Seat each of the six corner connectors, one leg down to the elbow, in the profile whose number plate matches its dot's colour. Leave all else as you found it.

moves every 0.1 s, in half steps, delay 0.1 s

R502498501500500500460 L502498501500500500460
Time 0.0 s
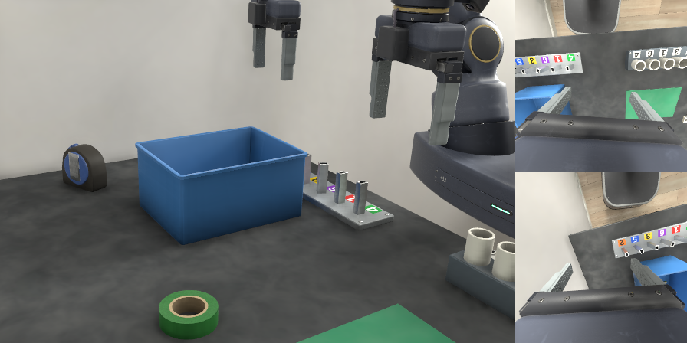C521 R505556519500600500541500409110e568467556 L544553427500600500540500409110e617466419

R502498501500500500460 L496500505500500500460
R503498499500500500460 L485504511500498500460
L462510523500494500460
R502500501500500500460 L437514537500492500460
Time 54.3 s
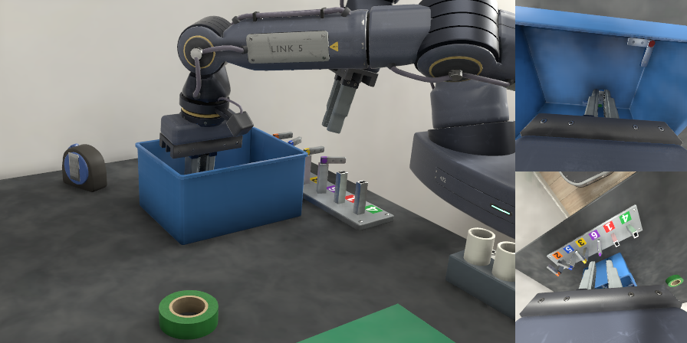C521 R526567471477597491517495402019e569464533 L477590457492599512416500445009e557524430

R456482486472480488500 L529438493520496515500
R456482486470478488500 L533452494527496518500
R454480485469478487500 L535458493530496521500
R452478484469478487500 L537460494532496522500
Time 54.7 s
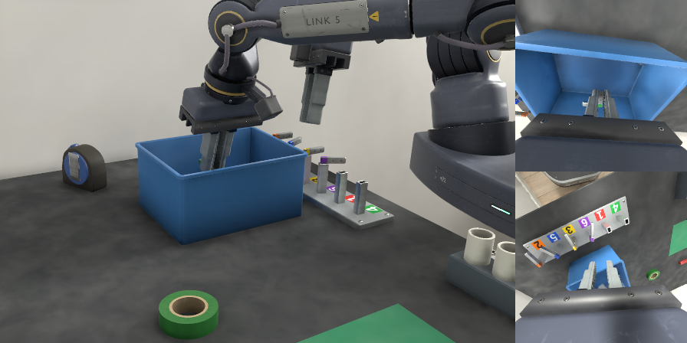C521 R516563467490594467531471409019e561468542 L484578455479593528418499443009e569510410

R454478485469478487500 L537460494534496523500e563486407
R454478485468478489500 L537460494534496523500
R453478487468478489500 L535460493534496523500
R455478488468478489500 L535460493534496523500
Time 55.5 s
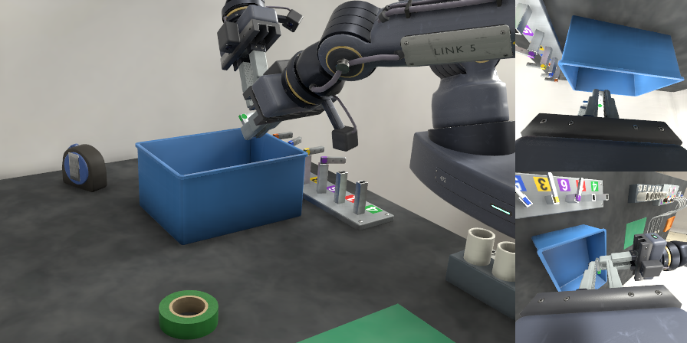C521 R498555462520572433545433441019e540483550 L497563453451562561422500437009e594510381

R494494500 L509490499
hold
hold
hold
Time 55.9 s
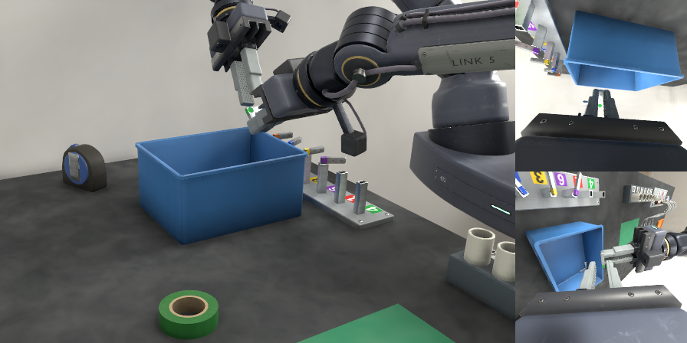C521 R497554462522569431545430444019e539484550 L498562453449559563422500437009e596511379

R504502495
R506504490
R509510484499498502500
R510514480
R510514482
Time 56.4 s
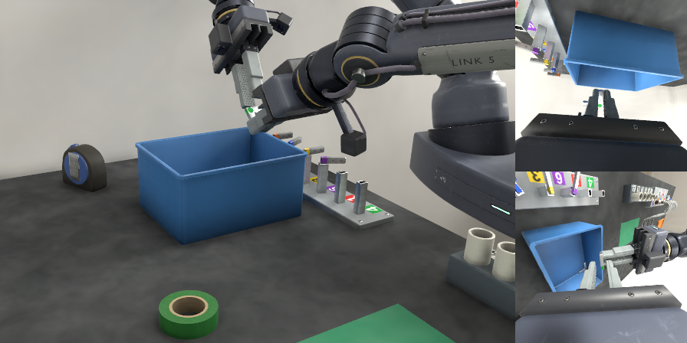C521 R497556459522569431546430445019e538485549 L498562453449559563422500437009e596511379

R507510488
hold
hold
R502498501500500500481
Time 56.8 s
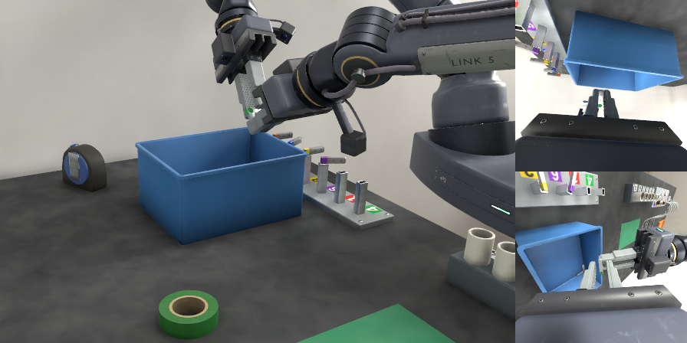C521 R499558457523569431546430445019e537486548 L498562452449559563422500437009e596511379

hold
R502498501
hold
hold
hold
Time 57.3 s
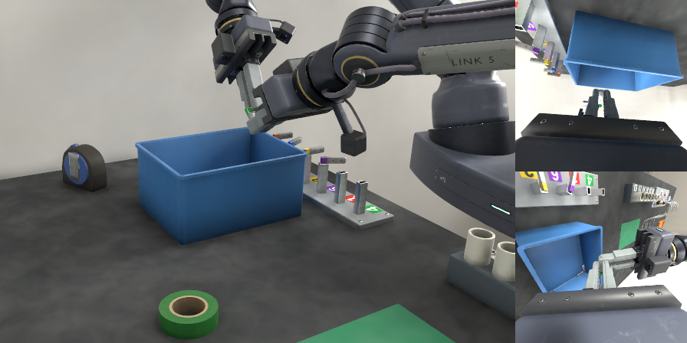C521 R498558457523569432546430445005e537486548 L498562453449559563422500437009e596511379

hold
hold
hold
hold
R501498503
hold
hold
L503498499500500500510
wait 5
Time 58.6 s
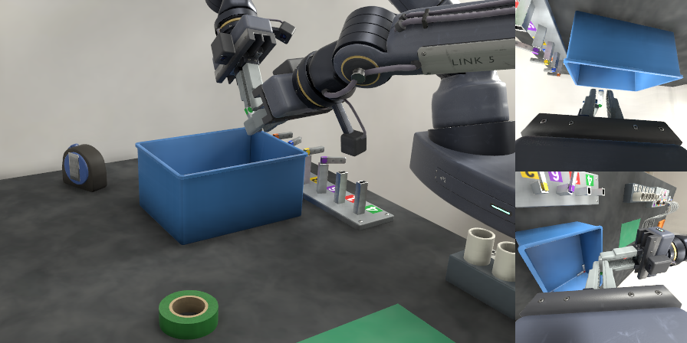C521 R498558457523569431546430445005e537486548 L498562452449559562422500437019e596511379

R503498503 L504498500
R502496505 L506494496
R508498508505502504500 L508490490496502498500
R521500507511502509500 L508490486492502494500
R543504501519502512500 L501494487485502489540
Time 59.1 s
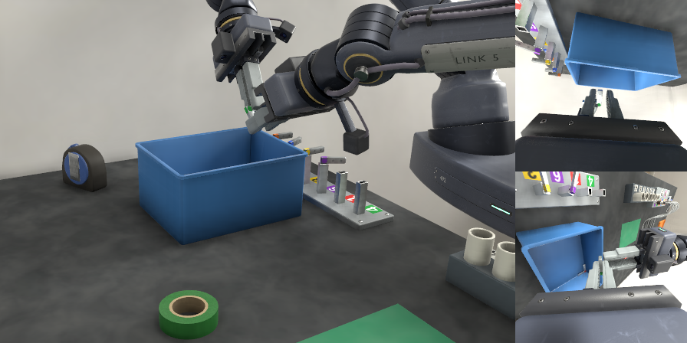C521 R499558458521571433546432443005e539483548 L499561451450561562422500438019e597509379

R563508494525504517500 L490502492476504484540
R573512491530506521500 L483508493472504480540
R577512491533504525500 L480510496468504478540
R578514489534504523500 L478510495466502477540
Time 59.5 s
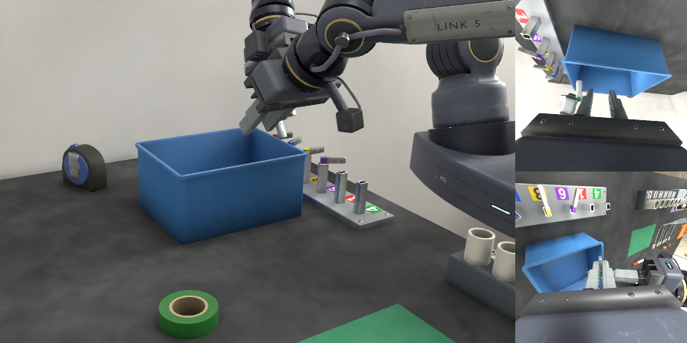C521 R512560457508584447552451430005e551473543 L497562449460576552420499440043e589503389

R578520489534506523500 L478510495466502477536
R576524490532506522500 L478510495468504478500
R578528489531504524500 L478512495468504478500
R570528493530504521500 L478510495468504478500
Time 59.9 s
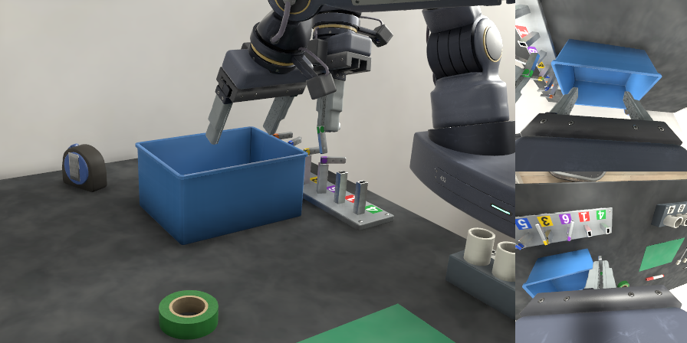C521 R528565455492595468556478420005e563467532 L492564448476591533418499442086e578502403

R564530492526504520500 L478510495466504477500
R547528496520504515500 L478508495466504477500
R527522498510502506500 L480506496470504479500
R511514500504502502500 L486504498476502484500
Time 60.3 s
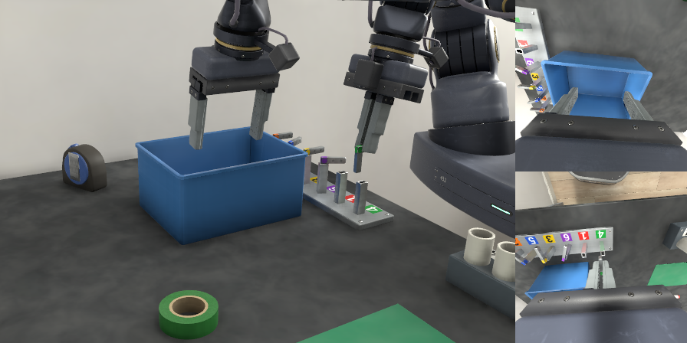C521 R539571454479597485555500417005e570466521 L487566446493599511417500445086e565507422

L492504499484502491500
R504500500 L496502498491502496500
hold
L502498501498500499500
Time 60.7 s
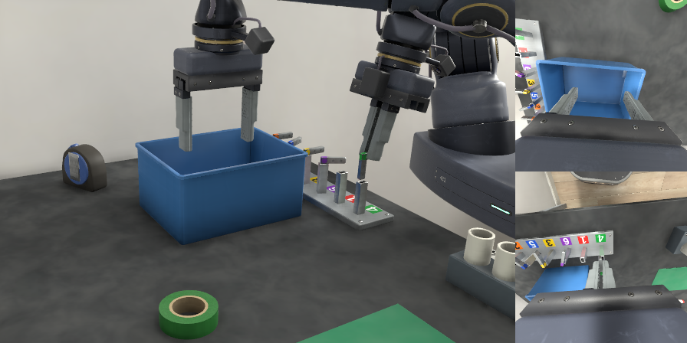C521 R540572454478597486555500416005e570466520 L485567446500600501416500446086e562511429

hold
L502500501
hold
hold
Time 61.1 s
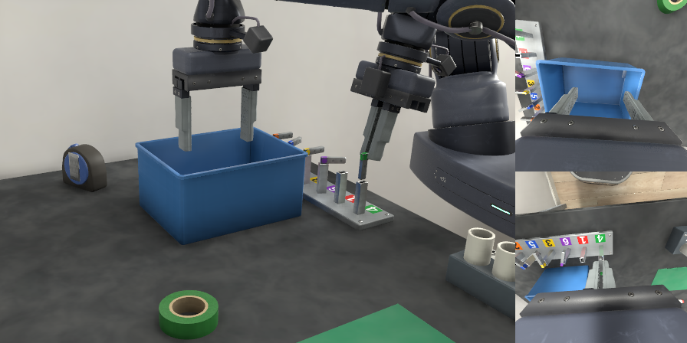C521 R540572454478597486555500416005e570466520 L485567446500600500416500446086e561511430

R503502499 L503510499
R503504499 L502526496
R503506499 L500554489
R502508501 L502576486
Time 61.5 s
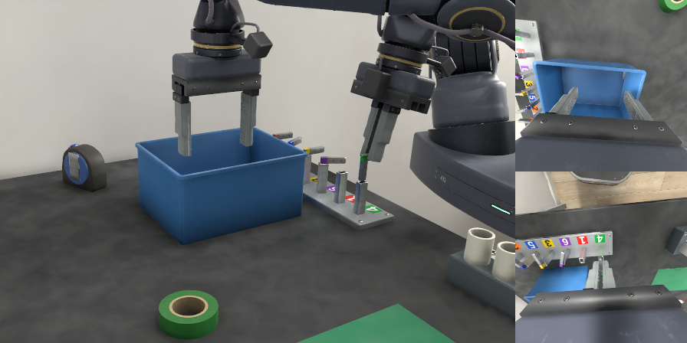C521 R540573453478597486555500416005e570466519 L485571445500600500416500446086e561513428

R502508501 L501586483e492540473
R502506501 L500582485
L500560489
R502500501 L501538492500498500500
